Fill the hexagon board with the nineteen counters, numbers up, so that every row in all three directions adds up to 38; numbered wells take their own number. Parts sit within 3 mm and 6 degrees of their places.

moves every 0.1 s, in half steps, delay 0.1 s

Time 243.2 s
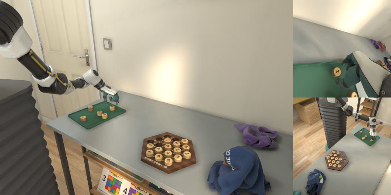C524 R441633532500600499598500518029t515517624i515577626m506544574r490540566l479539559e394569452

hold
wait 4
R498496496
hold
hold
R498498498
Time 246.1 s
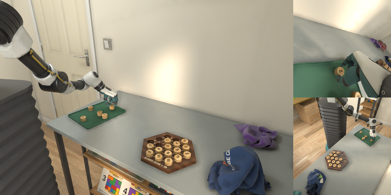C524 R441635532499600500599501517015t515524624i515566625m506544567r490540559l479540553e394569451

R526458462500504498500m500500497l500501498
R542470440500506500500m500501498r499501499
R556480419500506500500
R567488402500506500500
R574492392500506500500m500501499r500501499l500501499
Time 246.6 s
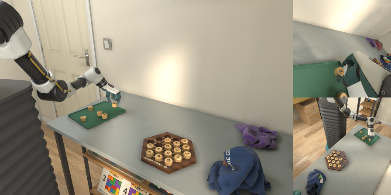C524 R449628521500600500599500514016t515524624i515566625m506545563r490541557l479541551e397576441

R578494389500508500500
R579496387498508500500
R579498387498508500500
R576496389500508500500
R576496389500508500500
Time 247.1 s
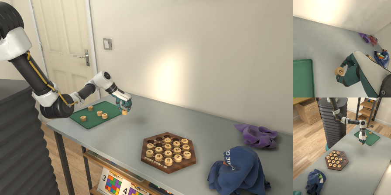C524 R470627492500600500600500507016t515524624i515566625m506546563r490542556l478542550e415583413

R579496387500508500500
R579496387498508500500
R578496389498508500500
R578498389498508500500
R578500389500508500500
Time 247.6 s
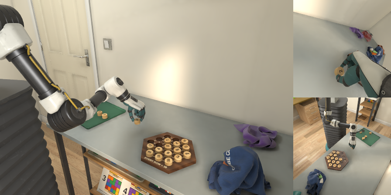C524 R487627468500600500600500501016t515524624i515566625m506546563r490542556l478542550e432577392

R574500394500508500500
R567500404500508500500
R558502417500506500500
R548502432500506500500
R537502449
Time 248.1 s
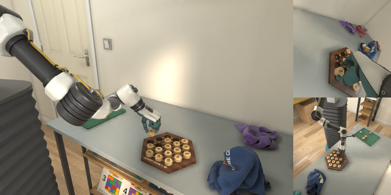C524 R505628443500600500600500495016t515524624i515566625m506546562r490542556l478542550e452555371

R527500464498504498500
R516500475
R509500485
R505504488
R503510494
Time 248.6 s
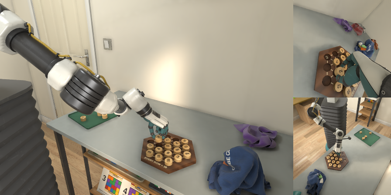C524 R511629434500600500600500492016t515524624i515566625m506546562r490542556l478542550e457546368

R500514500
R498514502
R498510502500500500500
hold
R500500502
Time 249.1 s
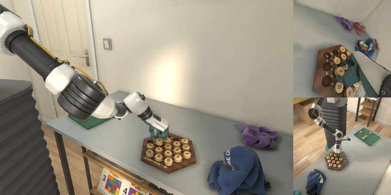C524 R512633433500600500600500492016t515524624i515566625m507546563r490542556l478542550e454550368

hold
hold
hold
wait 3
R498498504
hold
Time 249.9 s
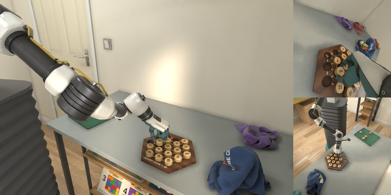C524 R512633434500600500600500492016t515524624i515566625m506546562r490542556l478542550e453551369

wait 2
R498498500
R498500500
R498504500
R498506502
R498508502
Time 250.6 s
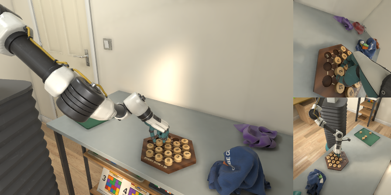C524 R512634434500600500600500492016t515524624i515566625m506546562r490542556l478542550e452553369

R498508502
R498506502
R498502502
R498500500
hold
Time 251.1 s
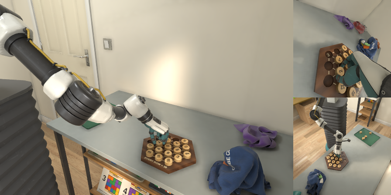C524 R512636434500600500600500492016t515524624i515566625m506546562r490542556l478542550e451555370

hold
hold
R498496502500498500500t500507499i501494499
Rt499500500i500499500
R500494502500498500500t500498500i500502500
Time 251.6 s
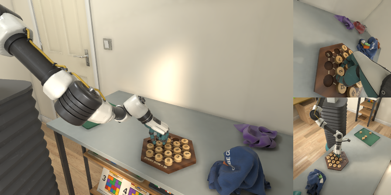C524 R512636434500600500600500493017t515524624i515567626m506546562r490542556l478542550e451555370

R500492502t500496500i500504500
R498486502t500491500i500510500m500500502r500499502l500499501
R498478500t500493500i500510500m500498507r500497503l501498505
R498472500t500497500i500506500m500498507r500499506l500499504
R498468502m500499508r500499504l501498504
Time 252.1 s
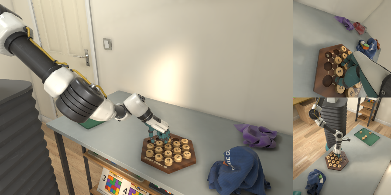C524 R512634434500600500600500494030t515516625i515577626m507544567r490540558l478540553e453553369

R493470507500496500500m500500505r500500503l500499504
R487474513500492500500m500500504r500500502l501499504
R472482526500486500500r500500502
R456488540500476500500r500500502
R436494558500464500500r500500502l500500501
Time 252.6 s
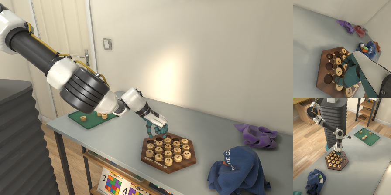C524 R507629438500600500600500503029t515517624i515577626m506543574r490540564l479539559e456546367

R421496573500454500500r500500502
R410496584500448500500
R403496590500444500500
R399498593500442500500
R399498593500442500500
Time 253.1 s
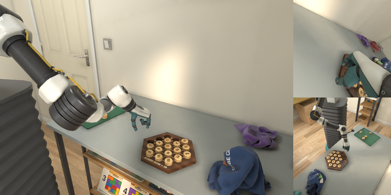C524 R489628455500600500592500540029t515517624i515577626m506543574r490540566l479539559e448558368

R401498591500442500500
R401498591500442500500
R401498591500442500500
R399498593500442500500
R399496593500440500500
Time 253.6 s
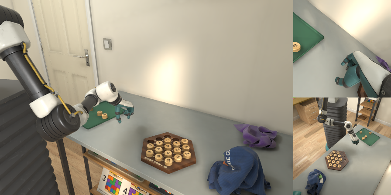C524 R462628479500600500559500581029t515517624i515577626m506543574r490540566l479539559e426579382

R399498593500442502500
R401498591500442500500
R399498591500442500500
R401498591502440500500
R401498591502440500500
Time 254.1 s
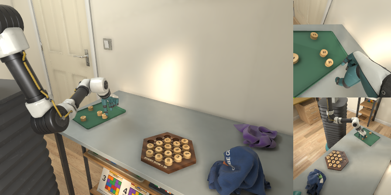C524 R441628499500600499519500598029t515517624i515577626m506543574r490540566l479539559e412585398

R401502591500442500500
R401506589500442500500
R408508582500448500500
R419510573500452500500
R432510560500460500500
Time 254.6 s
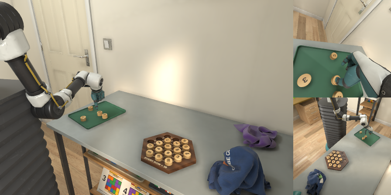C524 R418630521500600500472500596029t515517624i515577626m506543574r490540566l479539559e399584422

R445510549502468500500
R457508534502478502500
R470504523502484500500
R481502514500490500500
R487500511500494500500
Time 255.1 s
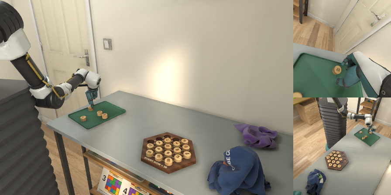C524 R406633531500600500451500587029t515517624i515577626m506543574r490540566l479539559e395579437

R491500505500496500500
hold
hold
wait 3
R498496496
hold
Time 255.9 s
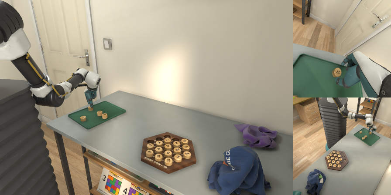C524 R406633532500600500450500586029t515517624i515577626m506543574r490540566l479539559e395578438

R498498496
hold
hold
hold
R498506498t500505500i500494500
R498516498
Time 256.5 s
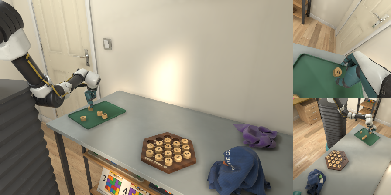C524 R406634531500600500450500586028t515517625i515577626m506543574r490540566l479539559e395578437

R498520498t500505500i500494500
R498516500t500505500i500494500
R498508500t500504500i500494500
R498502500t500505500i500493500
R498498498500502500500t500501499i500497499
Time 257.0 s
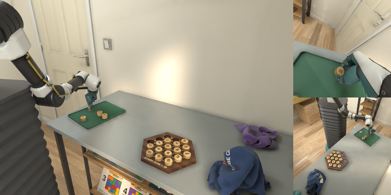C524 R406638531500600500450500586018t515523625i515568626m507543574r490540566l479539559e395578438

Rt500506498i501494498
R498498498500502500500t501511498i502489497m500500497r500500497l501500498
R498498500t501514497i502487497
Rm500500497r500500497l501500497
Rm500500497r500500497l501500497
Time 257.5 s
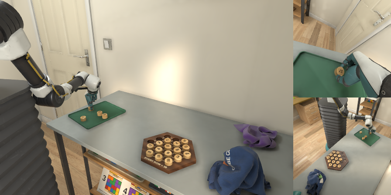C524 R406638531500600500451500587016t515524624i515566625m507544572r490540564l479539558e395578437

Rm500500497r500500497
R498492498m500500497r500500497l500500498
R498482498m500500497r500500497l500500498
R500468496500502500500
R507456495500504500500i502487496m500500497r500501498l500501498
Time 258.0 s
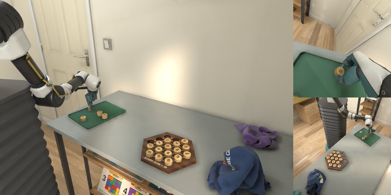C524 R406636531500600500451500587015t515525624i515566626m507544567r490540559l479539554e395579437

R520454484500510500500
R539458471500520500500m500500497
R561470453500530500500m500501498r499501499l500501499
R582480441500540500500
R599490429500550500500
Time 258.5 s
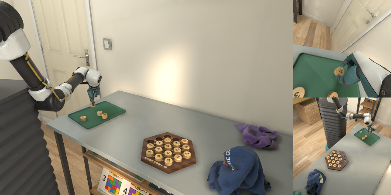C524 R415628525500600500465500594016t515525624i516566625m507544563r490541557l479540552e400583427

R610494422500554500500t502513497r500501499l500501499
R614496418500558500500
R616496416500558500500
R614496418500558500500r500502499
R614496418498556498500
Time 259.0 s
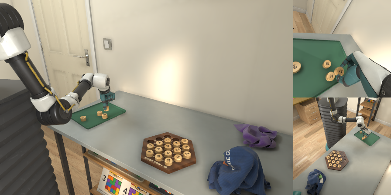C524 R439627508499600500506500600016t516525624i516566625m507545563r490542556l478542551e412585409

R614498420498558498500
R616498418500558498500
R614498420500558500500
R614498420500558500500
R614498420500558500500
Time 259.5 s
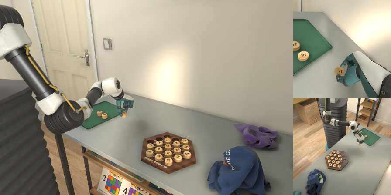C524 R468627488500600500551500586016t516525624i516566625m507545563r490543556l478542551e430578391

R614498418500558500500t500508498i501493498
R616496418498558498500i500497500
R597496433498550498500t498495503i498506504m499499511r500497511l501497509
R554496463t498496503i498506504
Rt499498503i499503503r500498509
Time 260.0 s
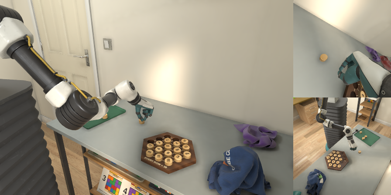C524 R496627469500600500585500553000t516537622i517554623m507544565r490542557l478541552e445566381

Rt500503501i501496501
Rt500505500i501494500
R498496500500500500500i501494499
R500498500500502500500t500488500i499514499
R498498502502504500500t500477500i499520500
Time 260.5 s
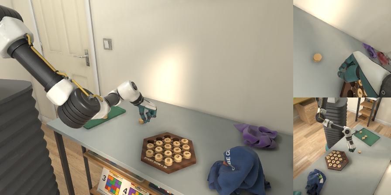C524 R498627467500600500587500550000t515538624i517553626m506544574r490540566l479539560e446564380

R495498506506510503500t500479500i499521500
R491498507508516505500i499514500
R489500511512526505500
R485502515517534508500
R482504516522540506500
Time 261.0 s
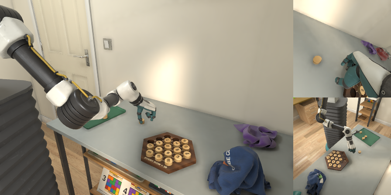C524 R497627469498600505591500540030t515516624i515577626m506544574r490540566l479539560e445566381

R482506518528544507500
R480508522532544505500
R482510524536542503500
R480516526540538502500
R481520528544536500500
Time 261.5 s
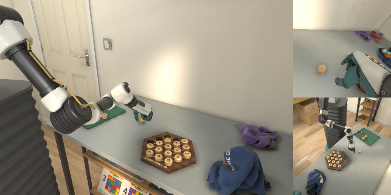C524 R493630475499595532600500503031t515515624i515578626m506544574r490540566l479539560e435574385

R483520529544530498500
R485518527543526496500
R488516523535520493500
R488514519529516495500
R491510515523512494500
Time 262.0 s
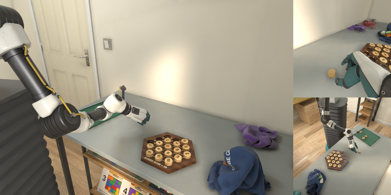C524 R490634482512579560598500481031t515515624i515578626m506544574r490540566l479539560e425580388

R493508511516508495500
R495504508512506497500
hold
R498498502504502500500
R498498502
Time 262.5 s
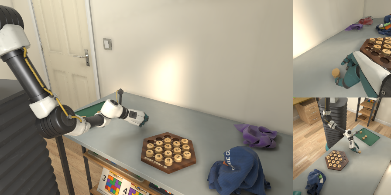C524 R489636485518571568597500475031t515515624i515578626m506544574r490540566l479539560e422581389

hold
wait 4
R500498502
hold
hold
R498496502
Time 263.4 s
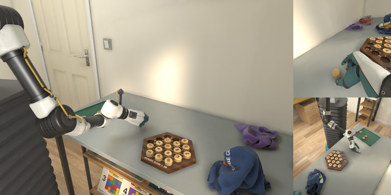C524 R489636485518571568597500475031t515515624i515578626m506544574r490540566l479539560e422581389

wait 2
R499504508
R499512514
R498518520
R500520522
R500514520
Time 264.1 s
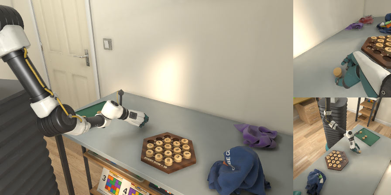C524 R489639488518571568597500475031t515515624i515578626m506544574r490540566l479539560e421582394

R499510514
R499504506
R500502504
hold
hold
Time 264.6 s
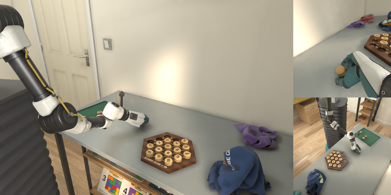C524 R490641490518571568597500475031t515515624i515578626m506544574r490540566l479539560e421583397

R498496500
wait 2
Rt500506500i500494500
hold
Ri500494500
Rt500505500i500493500
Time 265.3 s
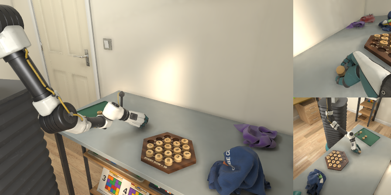C524 R489641490518571568597500475024t515520624i515573626m506544574r490540566l479539560e421583397

Rt500504500i500493500
Rt500504500i500493500
Rt500504500i500493500
Rt500503499i500495498
Rt501508498i501491497m500500498r500500498l500501498
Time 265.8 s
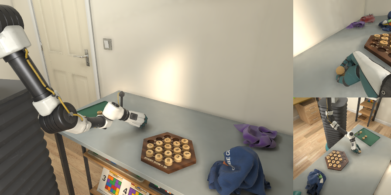C524 R489641490518571568597500475017t515523625i515566626m506544574r490540566l479539560e421583397

Rt501514497i502487496m500500497r500500497l501500497
hold
Rt501514497m500500497r500500497l501500497
Rm500500497r500500497
Ri501487496m500500497l500500497
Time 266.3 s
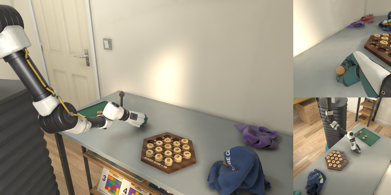C524 R489641490518571568597500475015t515524624i516566626m506544570r490540562l479539556e421583397

Rm500500497r500500497l500500498
R498496500
R498492500m500500497r500501497l500501498
R498486500498500500500
R496480498492500501500m500500497r500501498l500501498
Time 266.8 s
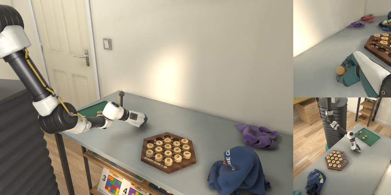C524 R489641490518571568597500475015t515524624i515565625m506544566r490541559l479540553e421583397

R493478493486500503500
R489478491478498504500m500501498r499501498l500501499
R485482487471498507500
R483482486467496509500
R479482484463496511500
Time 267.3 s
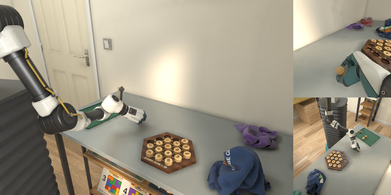C524 R487637487514582556597500476016t515524624i515565625m506545563r490542556l478541551e421583396

R477484484457496510500
R477486484453496510500
R476488482451496512500
R476488482449496511500
R474490480447496511500
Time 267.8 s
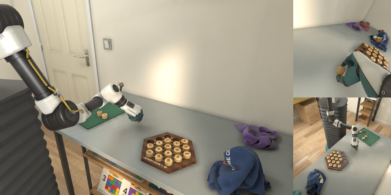C524 R482635482505597523598500479016t515524624i515565625m506545563r490542556l478541551e421583401

R474494480447496511500
R474496480447496509500
R476498480447496509500
R476502480447496509500
R476504480447498509500
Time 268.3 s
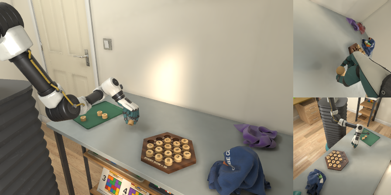C524 R475634474495597475599500483016t515524624i515565625m506545563r490542556l478541551e417582418

R476506480451498508500
R476506482455496506500
R480508482459496506500
R481510484463496507500
R483512484467498505500
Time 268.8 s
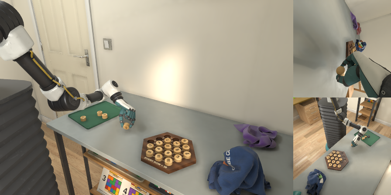C524 R470636469491581442599500486016t515524624i515565625m506545563r490542556l478541551e413578431

R485514487474498504500t499513497r500501500l500501500
R489516491480498502500
R493516493488498501500
R494512497
R496508498
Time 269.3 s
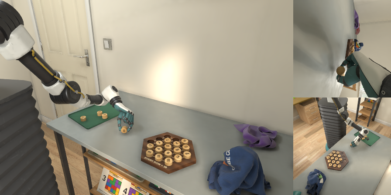C524 R468640466491570430599500487016t514524624i515565625m506545563r490543556l478542551e412575438

hold
hold
Rt502513497
hold
hold
